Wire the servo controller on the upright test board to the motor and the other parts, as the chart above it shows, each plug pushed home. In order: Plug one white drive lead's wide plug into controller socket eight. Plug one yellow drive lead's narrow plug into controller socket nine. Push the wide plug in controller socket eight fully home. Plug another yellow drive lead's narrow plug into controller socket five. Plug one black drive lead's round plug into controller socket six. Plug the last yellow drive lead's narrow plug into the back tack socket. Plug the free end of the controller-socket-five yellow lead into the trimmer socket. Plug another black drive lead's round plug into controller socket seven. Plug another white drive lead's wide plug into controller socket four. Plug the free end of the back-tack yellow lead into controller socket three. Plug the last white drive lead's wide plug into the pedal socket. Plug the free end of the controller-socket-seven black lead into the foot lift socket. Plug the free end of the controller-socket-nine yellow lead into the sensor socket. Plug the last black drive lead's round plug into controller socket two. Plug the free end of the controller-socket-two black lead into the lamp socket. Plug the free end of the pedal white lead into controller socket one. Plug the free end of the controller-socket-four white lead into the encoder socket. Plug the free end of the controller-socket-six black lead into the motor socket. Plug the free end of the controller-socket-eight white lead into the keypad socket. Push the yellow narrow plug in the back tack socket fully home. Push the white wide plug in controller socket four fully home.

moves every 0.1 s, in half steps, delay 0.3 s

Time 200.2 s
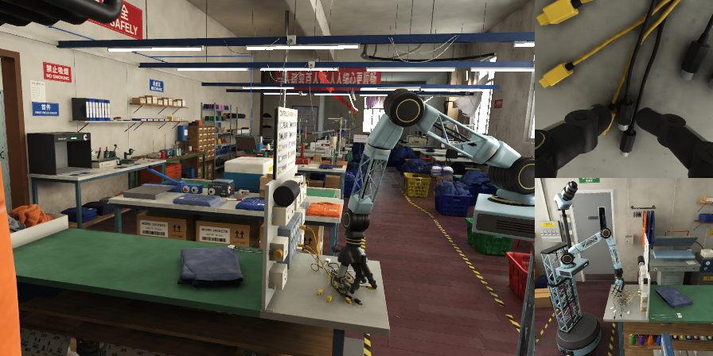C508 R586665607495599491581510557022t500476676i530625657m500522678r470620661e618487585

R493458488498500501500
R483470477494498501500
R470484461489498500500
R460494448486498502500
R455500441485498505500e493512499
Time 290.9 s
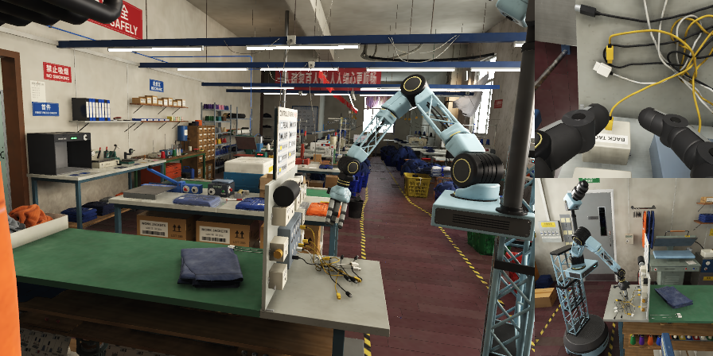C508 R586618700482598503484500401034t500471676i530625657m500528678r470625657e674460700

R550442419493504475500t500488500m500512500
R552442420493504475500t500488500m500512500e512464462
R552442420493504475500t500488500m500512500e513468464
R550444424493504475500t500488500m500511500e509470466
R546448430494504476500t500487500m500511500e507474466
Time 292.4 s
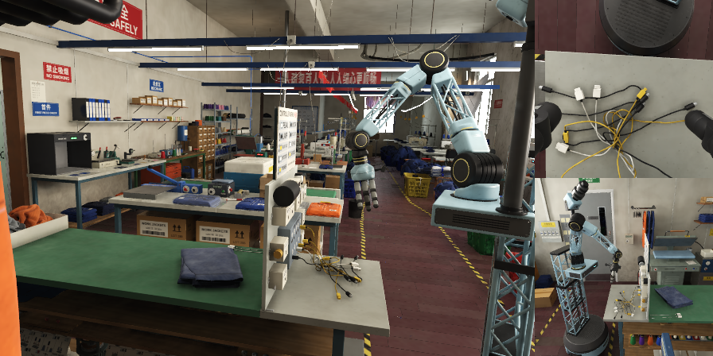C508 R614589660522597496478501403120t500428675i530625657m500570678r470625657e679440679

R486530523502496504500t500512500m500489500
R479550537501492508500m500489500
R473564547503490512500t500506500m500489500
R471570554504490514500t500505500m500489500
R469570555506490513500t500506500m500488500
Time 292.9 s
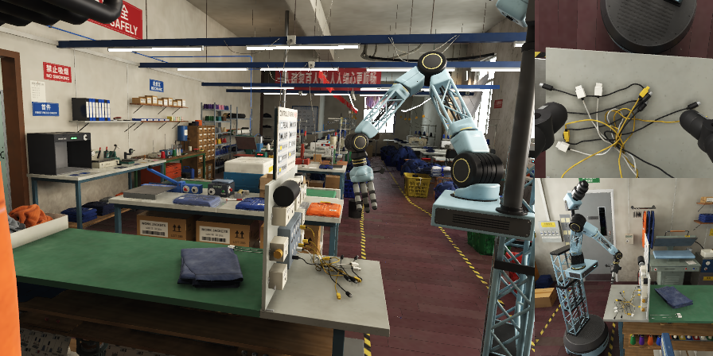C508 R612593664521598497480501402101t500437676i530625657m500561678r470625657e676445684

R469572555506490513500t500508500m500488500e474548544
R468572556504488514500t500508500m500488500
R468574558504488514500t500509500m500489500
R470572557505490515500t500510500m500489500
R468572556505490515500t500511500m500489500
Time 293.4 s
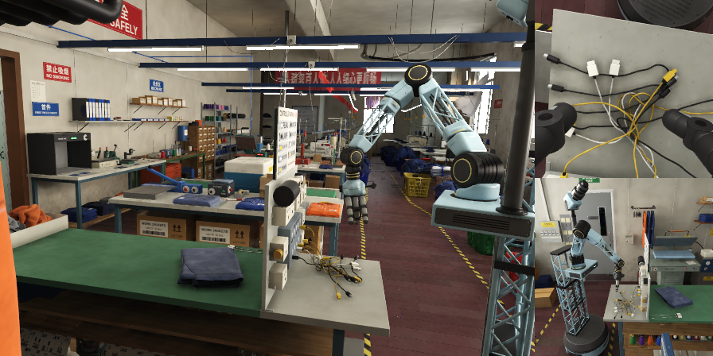C508 R603613678511599500489502401076t500445676i530625657m500544678r470625657e669458696

R468572556504488514500t500512500m500488500
R468574558504488514500t500512500m500488500e483558540
R468574558502488514500t500512500m500495500
R470572557502490514500t500512500m500496500
R470572557502490514500t500512500m500498500
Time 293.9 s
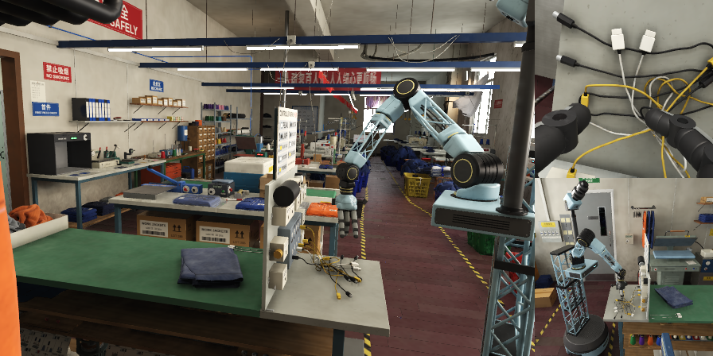C508 R596631692501600503498503400048t500458676i530625657m500529678r470625657e663469704

R469570553502490514500t500502500m500495499r500499501
R472564545503490512500t500507497i500495504m500484494r500495505e491560528
R478558534502492510500t500502500i500500499m500500501r500500501
R485550522t500502500i500501499m500500501
R491542510t500508499i500498502m500494498r500499501
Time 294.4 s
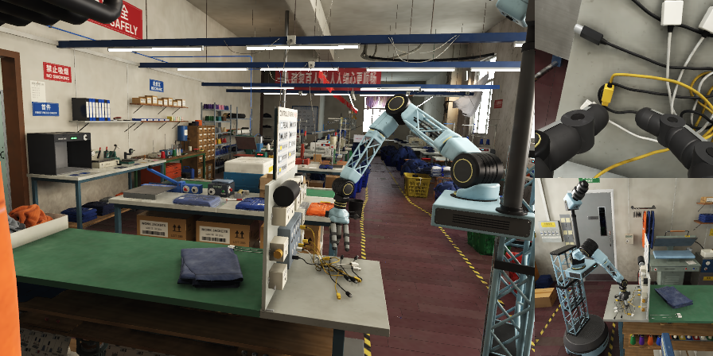C508 R587651706489599502507503400024t500473676i530625657m500521678r470625657e660487715

R497532503t500500501i500501499m500504501r500501499
R500522500t500500501i500501499r500502498
R500512500
R500504500
Rr500503497
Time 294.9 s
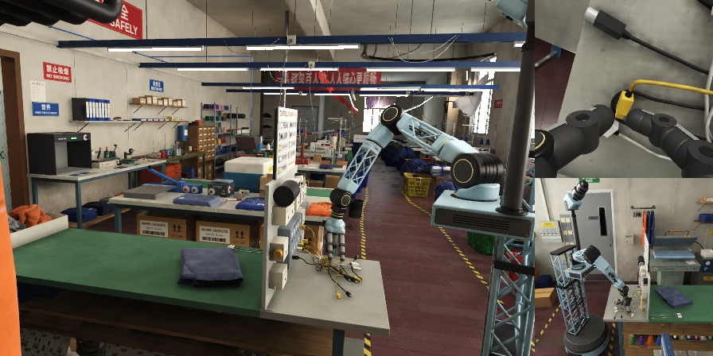C508 R583664711485599502511504401010t500479675i530622659m500512676r470622659e657498719

hold
hold
R500502500
R499504498502500499500
R499508498
R497510497501500497500
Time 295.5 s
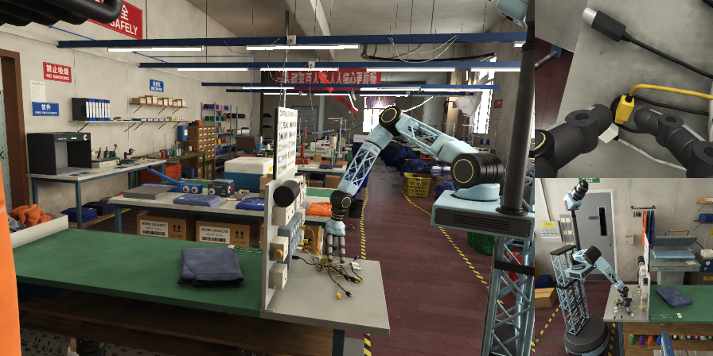C508 R584665711485599503511505401020t500477676i530624657m500520678r470622659e655499719

R499510498e495512502
R499510498e497510503
R502510499e496508502
R500510500e496508502
R500508500e496504500
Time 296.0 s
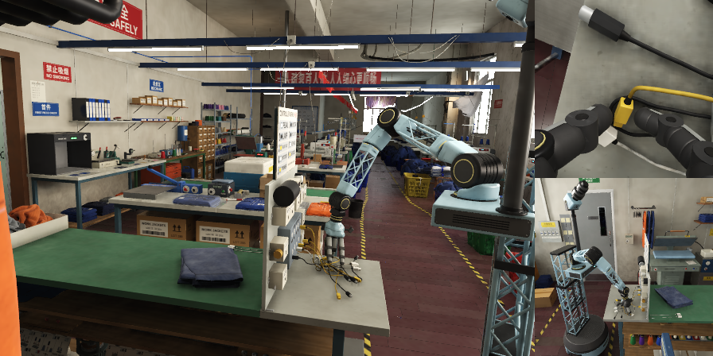C508 R583667711486599504511505401020t500477676i530624657m500520678r470622659e653500719

R500506500e498504501
R501506502e498506501
R500500500
Rm500502501
hold
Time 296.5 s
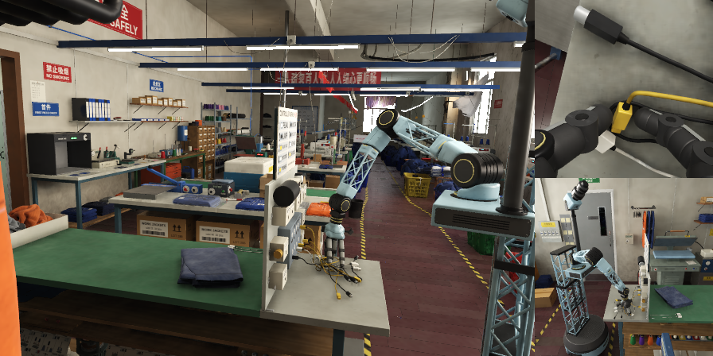C508 R583669710486599504511505401019t500477676i530624657m500519678r470622659e653502719

hold
hold
hold
R501506502
R501512502t500502500m500499500r500502498
R501512502t500505500m500496501
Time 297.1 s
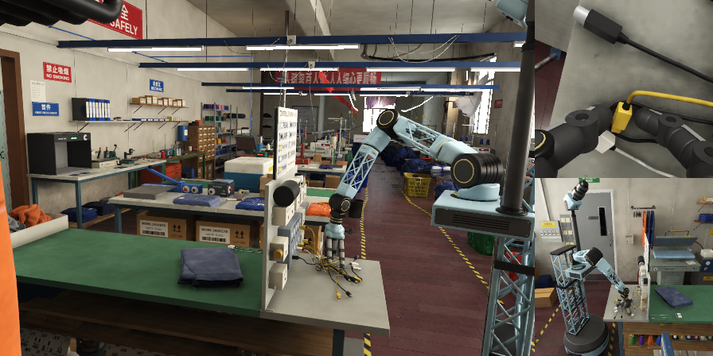C508 R583669711486599504511505401020t500477676i530624657m500520678r470622659e653502719

Rm500501501
Rt500505500m500503501r500503497
Rt500505500
Rt500505500
Rt500506500m500503502
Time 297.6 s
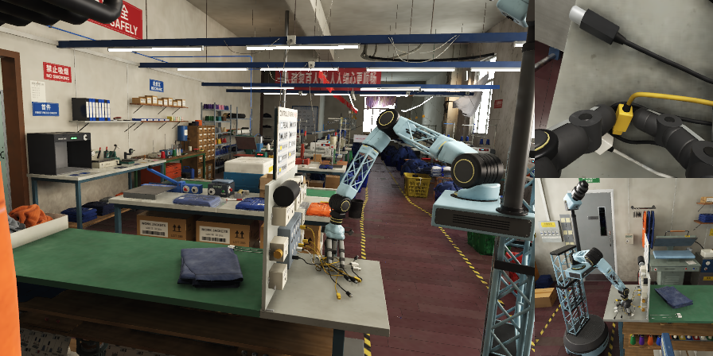C508 R583670710486599503511504401014t500481676i530624657m500519677r470621660e653503719

Rt500506500m500503502
Rt500509497i500498502m500491498r500502498
Rt500517492i500495505m500477492r500499501
Rt500523488i500493506m500467485r500495504
Ri500492506r500493506
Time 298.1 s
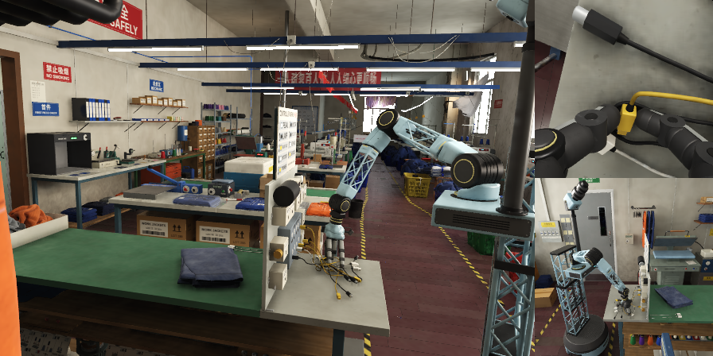C508 R583670711486599503511505401012t500485677i530624657m500520677r470621661e653503719

R500506504i500492506r500492506
R500496504i500492506r500493505
R500486504i500492505r500495504
R501474502i500492505r500498501
R500464500i500492505
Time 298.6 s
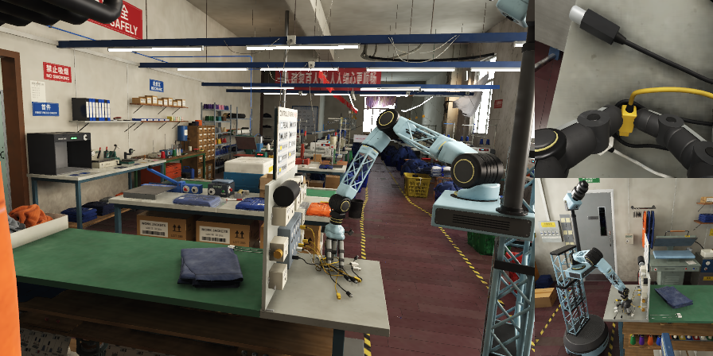C508 R583670710486599503511505401008t500487675i530614666m500518676r470610669e653502719

R500458500i500492505r500499500
R500458500i500492505r500496502
R499474498i500494503r500494503
Rr500494503
Ri500497501r500494503
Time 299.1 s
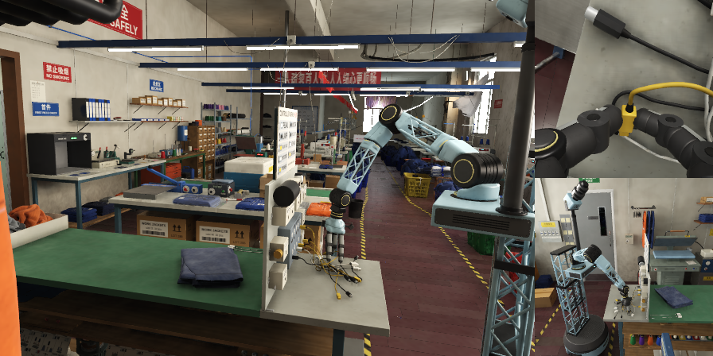C508 R583660711486599504511505401008t500487675i530602673m500518676r470606671e656495717

Ri500497501r500494503
Ri500496501r500495502
hold
R500498500
R502492499
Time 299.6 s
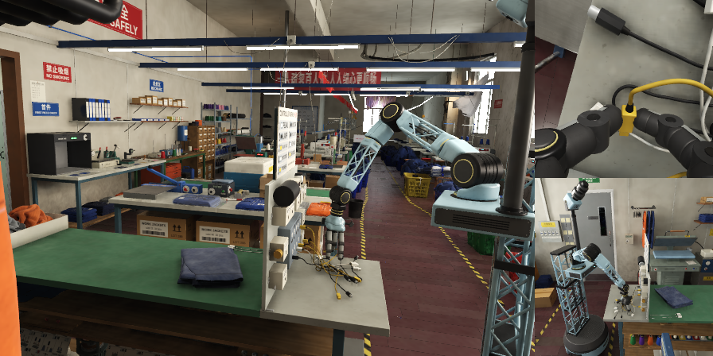C508 R583659711486599504511505401008t500487675i530597675m500518676r470598675e656494717

R502482499e511488500
R506462499501502502500e524470496
R512440497500504504500e535452489
R511420495500506509500e547436482
R504408494499508512500
R488402499497510514500
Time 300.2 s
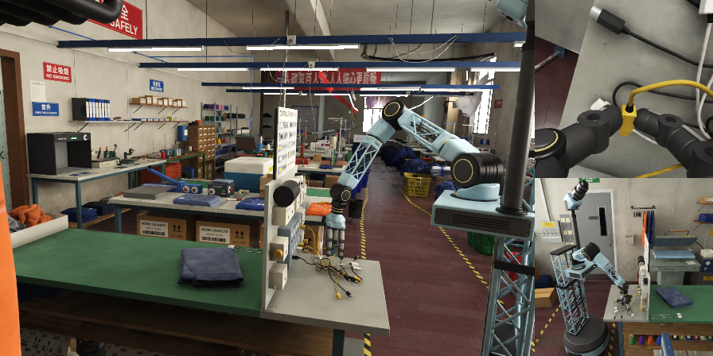C508 R584653711485599504510506401008t500487675i530595676m500518676r470595676e660487716

R473400503497510514500
R460402504497510514500e545454483
R454406505497510514500e539462485
R451416508499510512500e529472485
R449428509500508509500
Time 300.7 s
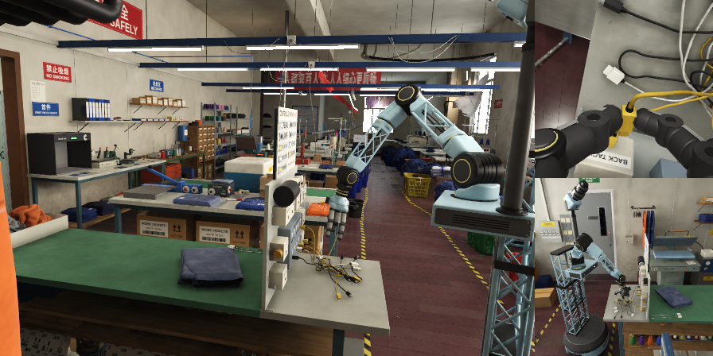C508 R582631710475597505502506400008t500487675i530594676m500518676r470595676e670472709

R452456510
R458488510500500504500
R468520507499500503500
R479542507
R486548504
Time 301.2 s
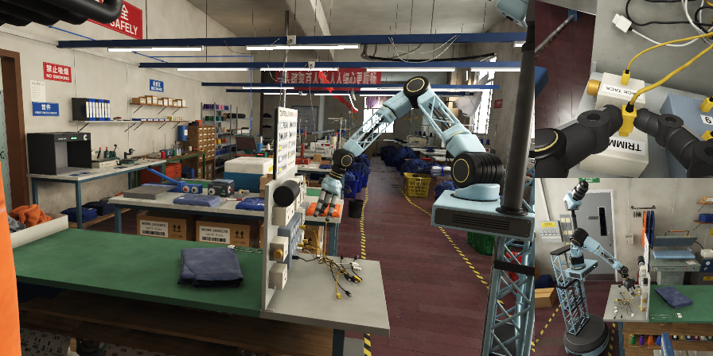C508 R568610712467594506494505400008t500487675i530594676m500518676r470595676e675467707

R488544503
R490530502
R494518501
R496508502
hold
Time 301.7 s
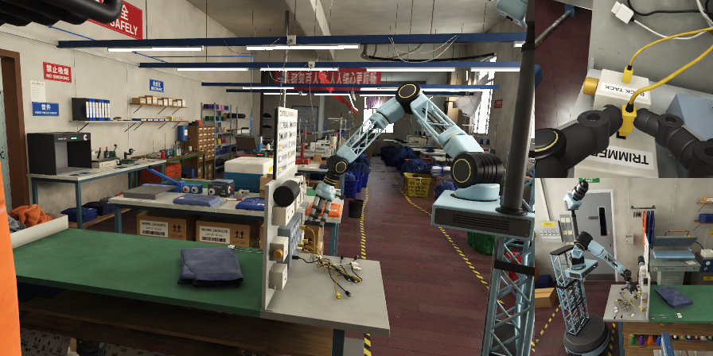C508 R563621714466594506494504400008t500487675i530594676m500518676r470595676e667473709

hold
hold
R499498498
R496498500
R492498501
R489498500
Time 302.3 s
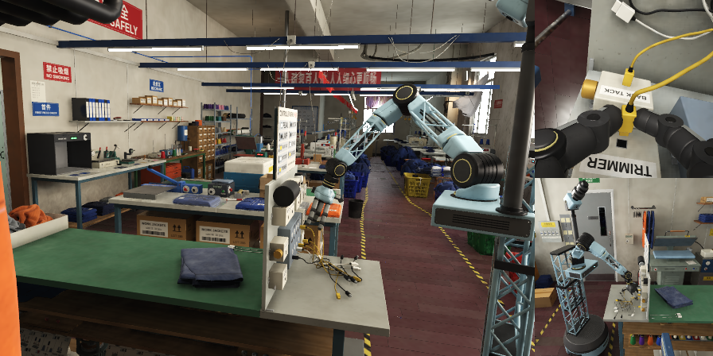C508 R562622714466594506494504400008t500487675i530594676m500518676r470595676e666474709

R489498500497500499500
R490498502
R491500504
R489500500
R489500500
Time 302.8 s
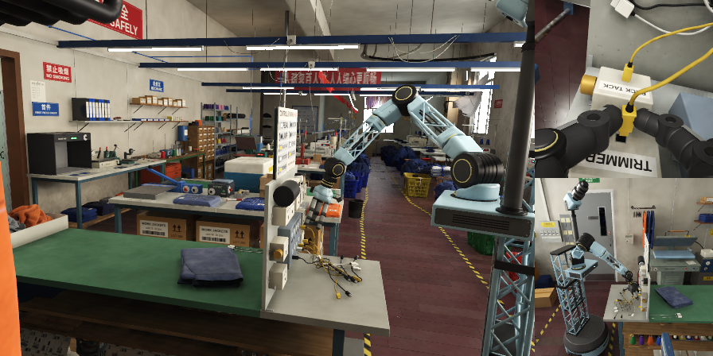C508 R560622714466594505494504400008t500487675i530594676m500518676r470595676e666475710

R490498502
R493498503e504512509
R492498501e504512509
R492500501e497506503
R489500500e494504501
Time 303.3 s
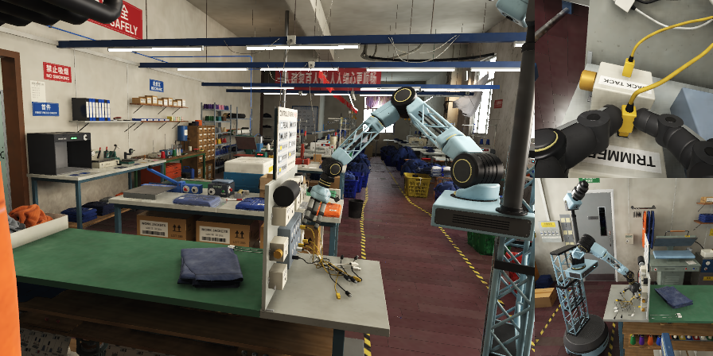C508 R558622715467594505494503400008t500487675i530594676m500518676r470595676e665478711

R487500501e495506502
R500500500500500500500
hold
hold
hold
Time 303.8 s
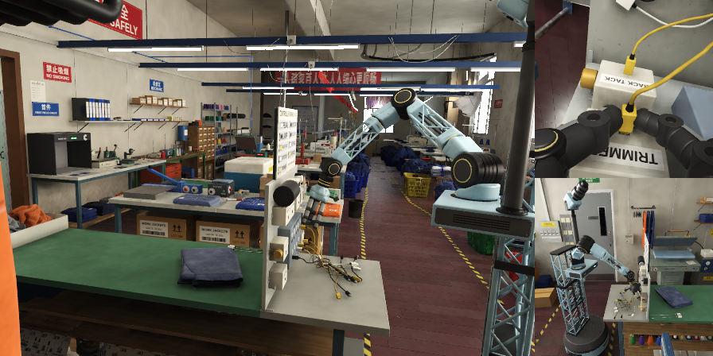C508 R557622715467594505494503400008t500488675i530594676m500518676r470595676e665478712

hold
hold
hold
R497500499500496500500
R496500500500494500500
R494500501500494500500
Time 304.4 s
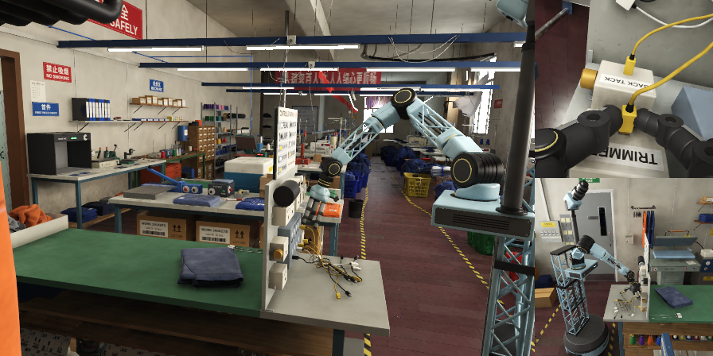C508 R557622715467594505494503400008t500488675i530594676m500518676r470595676e665478712

R494500501501494502500
R492500501
R490500502
R487500501
R487500501
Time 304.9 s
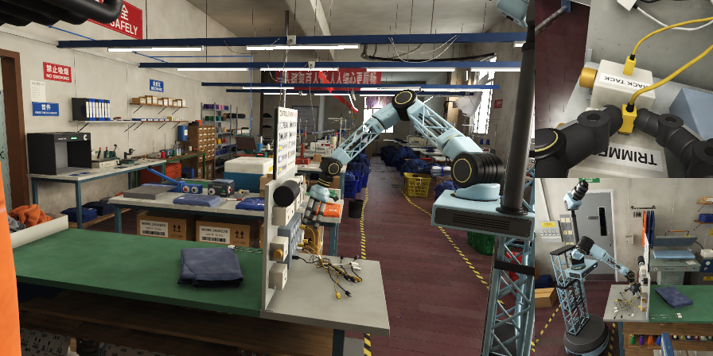C508 R557622715467594504498503400008t500488675i530594676m500518676r470595676e667480714

R498500501500500500500
hold
R497502499
R497500499
hold
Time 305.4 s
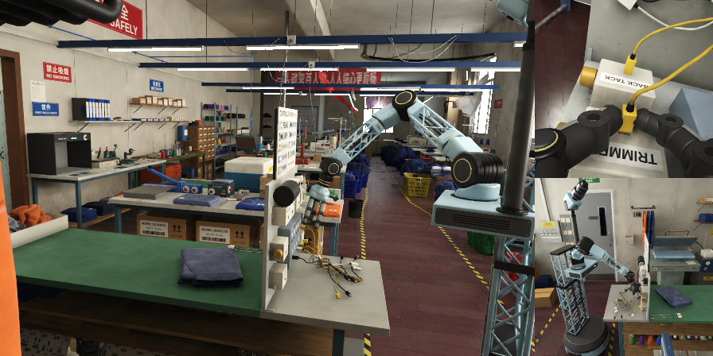C508 R557622715467594503498503400008t500488675i530594676m500518676r470595676e667480714

hold
R500500500
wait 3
Rt500519491m500472488r500499500
Rt500509496m500487495
Rt500499500m500499500r500501500
Rm500501500r500501500
hold
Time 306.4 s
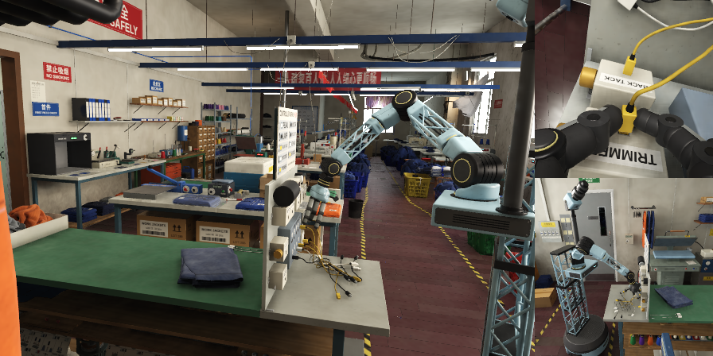C508 R557622715467594503498503400008t500487675i530594676m500519676r470595676e667480714

Rt500500499
Rt500498500i500502499m500501500r500502499
Rt500495500m500504500
Rt500495500
Ri500506497r500506497
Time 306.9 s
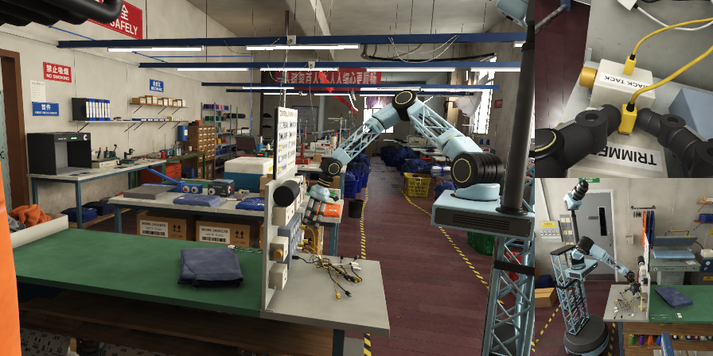C508 R557622715467594503498503400013t500485676i530594676m500521677r470596676e667480714

Rt500494500i500517491m500501501r500515491
R507500497499506498500i500518490r500516490
R516500491497512499500t500496500i500515491r500516490
R519504489497516497500i500512491m500499500r500511492
R518508492497516497500i500510492m500498500r500509493
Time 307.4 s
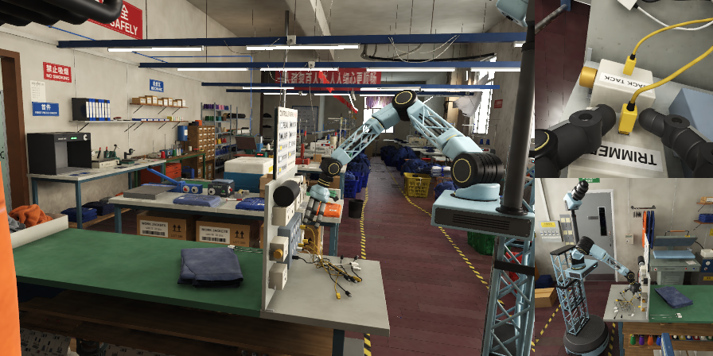C508 R557622715467594503498503400022t500480676i530603672m500525677r470603672e667480714

R509510496497512497500r500506495
hold
Rr500502498
Ri500501499
Rt500504500m500497500
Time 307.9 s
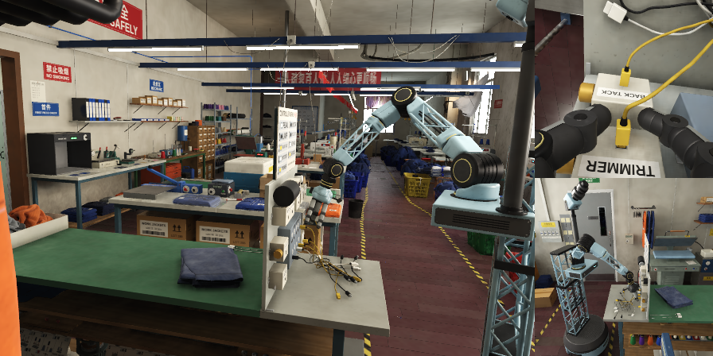C508 R561623713469595505485500401024t500476676i530623658m500523678r470623658e665476711

Rt500505500m500496500
Rm500496500
Rt500505500m500496500
Rt500505500m500496500
Rm500496500
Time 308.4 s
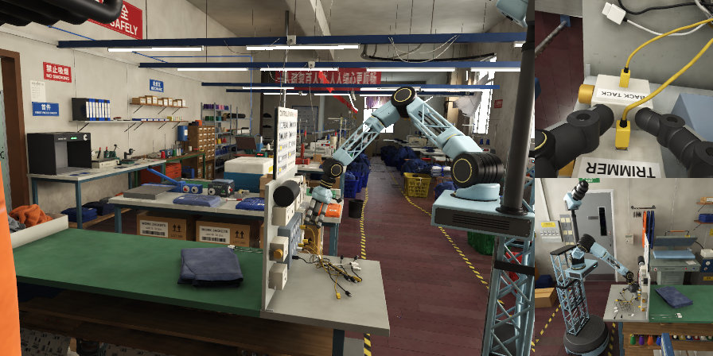C508 R561623713470595505485500401017t500480676i530624657m500520678r470624657e665477711

Rt500505500m500496500
Rt500505500m500496500
Rt500505500m500496500
Rt500501499m500498499
Rt500508497i500496504m500487495r500496504
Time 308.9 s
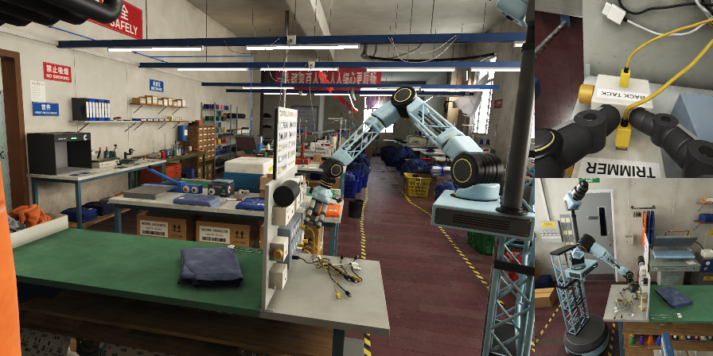C508 R561623713470595505485500401006t500485676i530624657m500514678r470624657e665477711

Rt500514493i500493506m500478490r500493506
Rt500518492i500493506m500474488r500493506
Rt500518491i500492506m500473486r500492506
R499498498t500520490i500492506m500470484r500492506
R496496495t500522489i500492506m500468482r500492506
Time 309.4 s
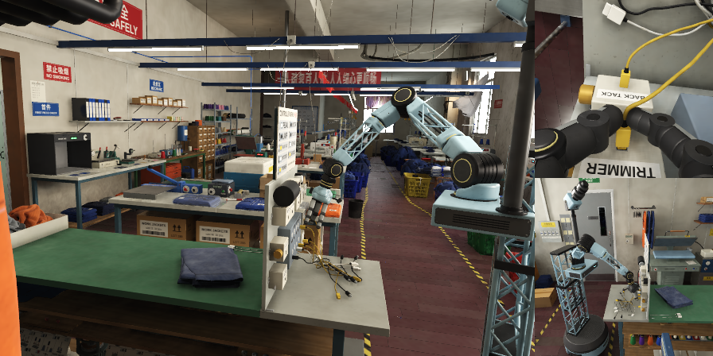C508 R561623713470595505485500401001t500487675i530620661m500512677r470620661e665477711

R491494495i500492505r500492505
R486494497i500492505r500492505
R484496498i500492504r500492505
R482498499i500492504r500492504
R480498500i500493503
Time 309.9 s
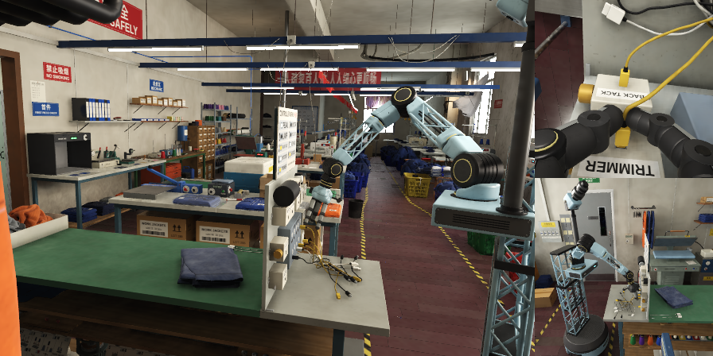C508 R561623713470595505485500401000t500488675i530607670m500511677r470607670e664476710

R480498498i500493503r500496502
R483500496r500495502
R486498497
hold
hold
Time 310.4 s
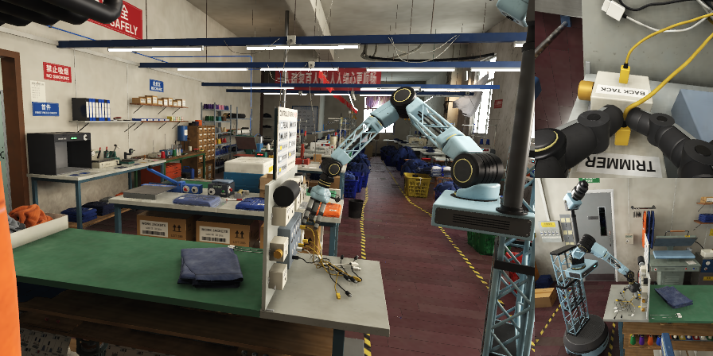C508 R559623713470595505485500401000t500488675i530596675m500511677r470598675e663477710

R490500498
R492500497m500469483
Rt500515493i500507497m500477489r500508496
Rt500502498i500517491m500494497r500520489
Rt500493500i500524485m500505500r500519489
Rt500492501i500519487m500507501r500519487
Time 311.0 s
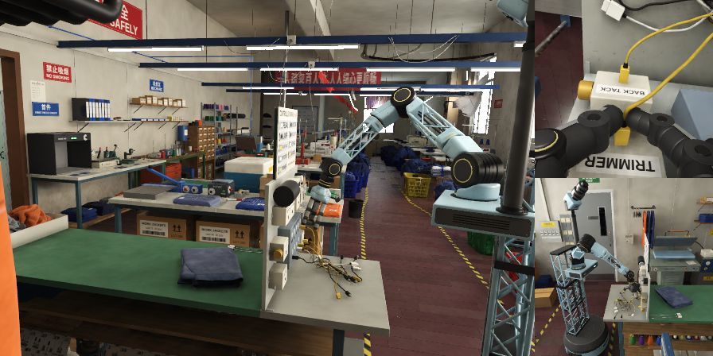C508 R559623713470595505485500401000t500488675i530595676m500511677r470595676e663477710

Rt500493501i500514489m500508501r500514489
Rt500495501m500505501
Rt500497500m500501500
Rt500499500
Rt500501500m500499500
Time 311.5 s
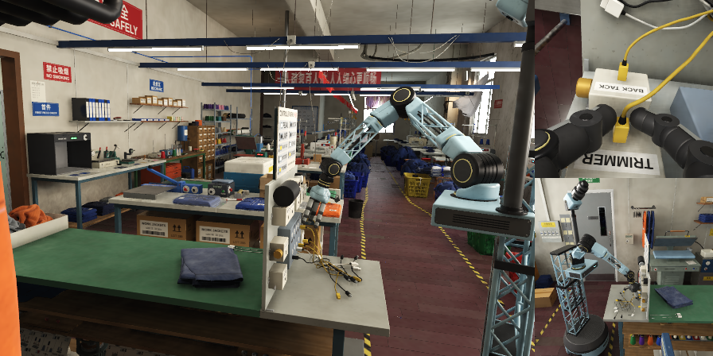C508 R558623713470595505485500401016t500479676i530622659m500518678r470622659e663477710

Rt500502500
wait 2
R506498499t500499500m500502500
R512496497t500497500m500504500
R524492494m500503500
R532488493t500499500m500501500
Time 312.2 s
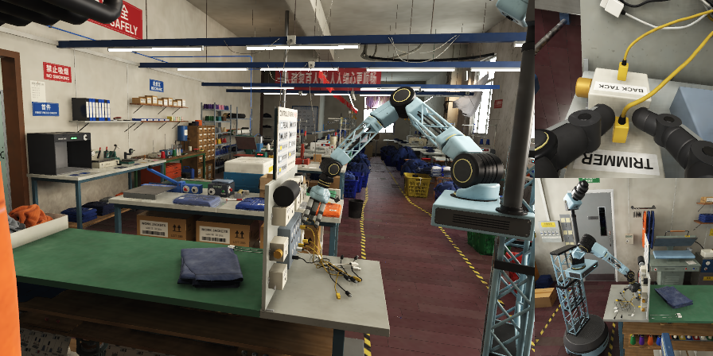C508 R558623713469595505485500401016t500479676i530624657m500518678r470624657e663477710

R543480488t500496500m500503500e534472492
R548470481499500498500t500493500m500507500e540464487
R555464465499500494500t500490500m500510500e536456478
R557464451499502487500t500489500m500511500
R554464435496504482500t500489500m500511500
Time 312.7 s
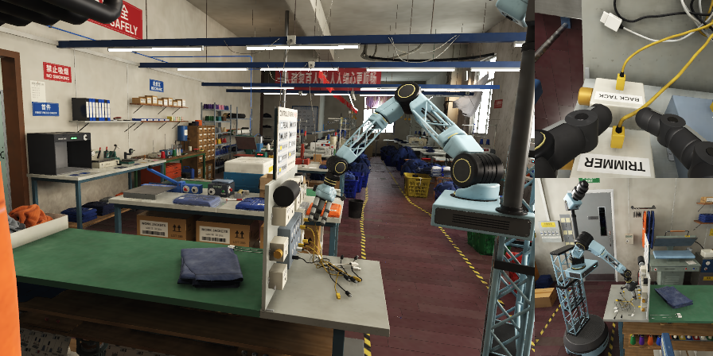C508 R568618710470595505485500401026t500474676i530624657m500524678r470624657e670470707

R552462425496504480500t500488500m500511500
R552462420495502478500t500488500m500511500
R552462418495502478500t500488500m500512500
R552464418494504476500t500488499m500512500e506470469
R552464418494504476500t500488500m500512500e507472471
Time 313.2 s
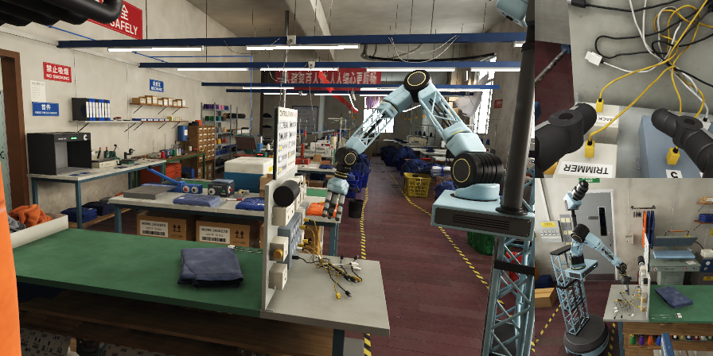C508 R583608693483599504483501401059t500458676i530624657m500540678r470624657e674456697

R552462420494504476500t500487500m500511500e504472470
R552462420494502476500t500487500m500511500e503472468
R552464418492502477500t500487500m500511500e502476471
R550464419492504477500t500488500m500512500e501478471
R550464424495504478500t500488500m500512500e501480473
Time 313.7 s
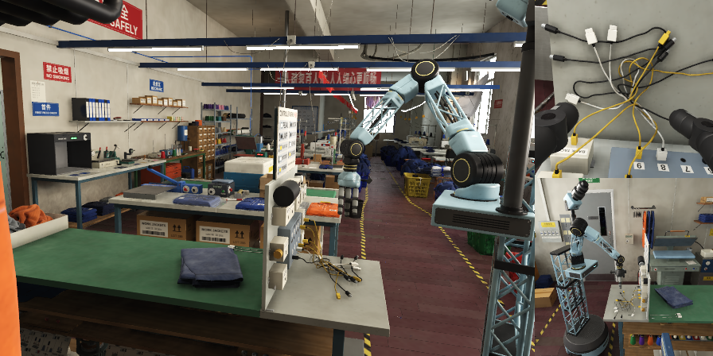C508 R596599674501600501480501402091t500442676i530624657m500556678r470624657e676448689

R546468430494504481500t500488500m500510500e501484478
R534476448495502485500
R520484467495500489500
R510494483497500493500t500498499
R504498494t500500499
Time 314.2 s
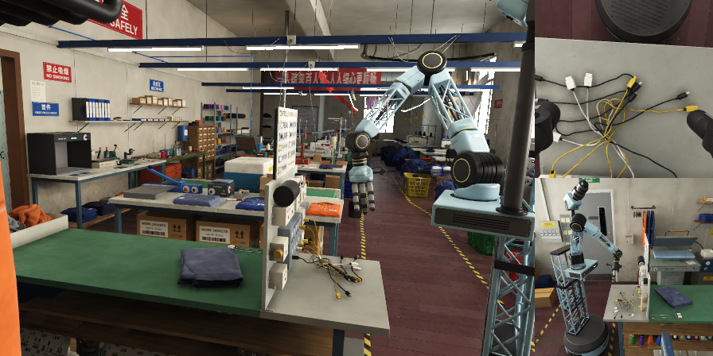C508 R610589653519598497477501403127t500424677i530624657m500574679r470624657e677440678

hold
hold
R498506501498512501500t500502500m500500499
R495516502501526502500t500506500m500496499
R493528503502546504500t500509500m500493500
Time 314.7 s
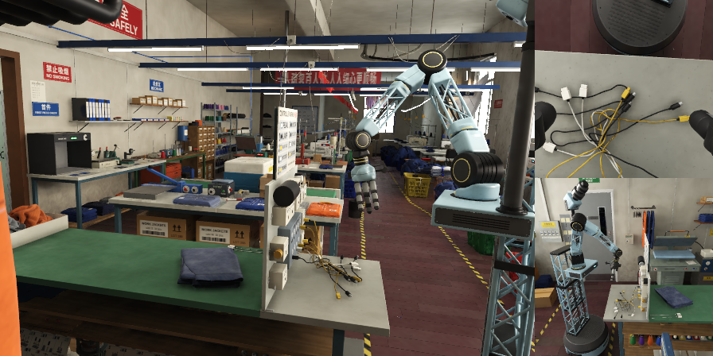C508 R612588651522598495477500403129t500423676i530624657m500575679r470624657e676440678

R490536502502564504500t500511500m500490500
R488542503503574503500m500489500
R488546503504578505500t500506500m500489500e477502493
R488548503506580504500t500505500m500489500e475500489
R488548503506582504500t500506500m500489500
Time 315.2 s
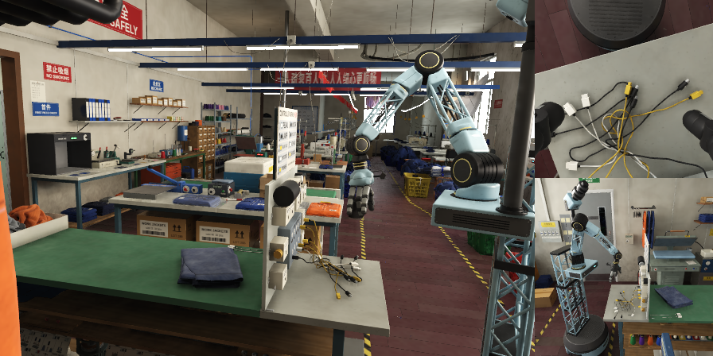C508 R609596651516598488436501423108t500433676i530624657m500564678r470624657e672441677

R488546503506582504500t500508500m500489500
R487546501506580504500t500509500m500489500
R489544500507576501500t500509500m500488500
R489542500506572499500t500508500m500488500
R489540500506568499500t500508500m500488500
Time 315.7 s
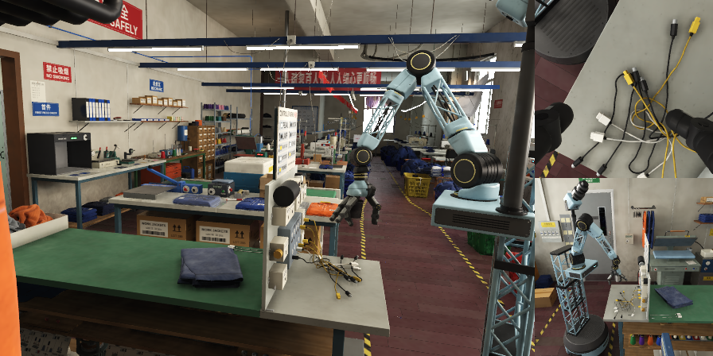C508 R606608652504599486402502482086t500441676i530624657m500549678r470624657e665442674

R489538500506564499500t500509500m500488500
R489536500506564499500t500511500m500489500
R489538500505564498500t500512500m500489500
R489540500504566498500t500512500m500495500
R489542500503572497500t500512500m500495500
